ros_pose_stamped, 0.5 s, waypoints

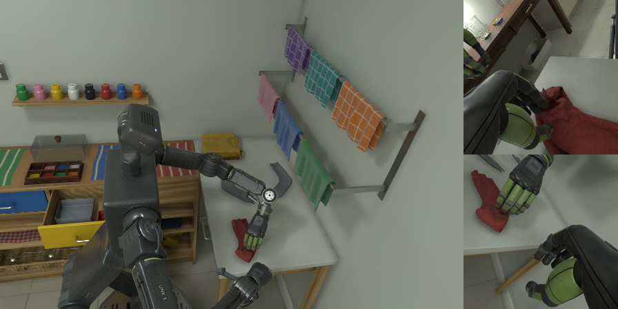R 429 -250 265, 18 18 -97, 68 68 26, 34, tips 15 22 124, 22 71 125, 4 71 125, -13 72 122, -28 74 109. L 473 -40 212, -9 -10 -99, 63 76 -13, 22, tips 15 -29 124, 21 -65 125, 4 -65 125, -13 -66 121, -27 -68 109. Base. Camera 68 -898 1383, 25 76 -60, 97 -24 10
right_pose: {position: {x: 0.4294, y: -0.2504, z: 0.2653}, orientation: {x: 0.380, y: 0.916, z: 0.119, w: 0.052}}
right_gripper: {position: 0.0339}
right_thumb: {thumb_x: 0.0149, thumb_y: 0.0223, thumb_z: 0.1244}
right_index: {index_x: 0.0215, index_y: 0.0709, index_z: 0.1254}
right_middle: {middle_x: 0.0039, middle_y: 0.0715, middle_z: 0.1253}
right_ring: {ring_x: -0.0126, ring_y: 0.0722, ring_z: 0.1215}
right_little: {little_x: -0.0276, little_y: 0.0739, little_z: 0.1093}
left_pose: {position: {x: 0.4733, y: -0.0405, z: 0.2117}, orientation: {x: -0.340, y: -0.938, z: 0.060, w: 0.025}}
left_gripper: {position: 0.0218}
left_thumb: {thumb_x: 0.0146, thumb_y: -0.0286, thumb_z: 0.1241}
left_index: {index_x: 0.0210, index_y: -0.0654, index_z: 0.1254}
left_middle: {middle_x: 0.0039, middle_y: -0.0655, middle_z: 0.1253}
left_ring: {ring_x: -0.0126, ring_y: -0.0661, ring_z: 0.1212}
left_little: {little_x: -0.0275, little_y: -0.0683, little_z: 0.1094}
base: {forward: 0.0000, left: 0.0000, turn_left: 0.000}

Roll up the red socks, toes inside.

right_pose: {position: {x: 0.4293, y: -0.2507, z: 0.2654}, orientation: {x: 0.380, y: 0.916, z: 0.119, w: 0.052}}
right_gripper: {position: 0.0342}
right_thumb: {thumb_x: 0.0150, thumb_y: 0.0224, thumb_z: 0.1244}
right_index: {index_x: 0.0215, index_y: 0.0705, index_z: 0.1254}
right_middle: {middle_x: 0.0039, middle_y: 0.0709, middle_z: 0.1253}
right_ring: {ring_x: -0.0126, ring_y: 0.0723, ring_z: 0.1215}
right_little: {little_x: -0.0275, little_y: 0.0735, little_z: 0.1093}
left_pose: {position: {x: 0.4708, y: -0.0427, z: 0.2436}, orientation: {x: -0.361, y: -0.933, z: 0.000, w: 0.001}}
left_gripper: {position: 0.0331}
left_thumb: {thumb_x: 0.0150, thumb_y: -0.0222, thumb_z: 0.1241}
left_index: {index_x: 0.0210, index_y: -0.0714, index_z: 0.1254}
left_middle: {middle_x: 0.0039, middle_y: -0.0714, middle_z: 0.1253}
left_ring: {ring_x: -0.0126, ring_y: -0.0715, ring_z: 0.1212}
left_little: {little_x: -0.0275, little_y: -0.0736, little_z: 0.1094}
base: {forward: 0.0001, left: 0.0000, turn_left: 0.000}
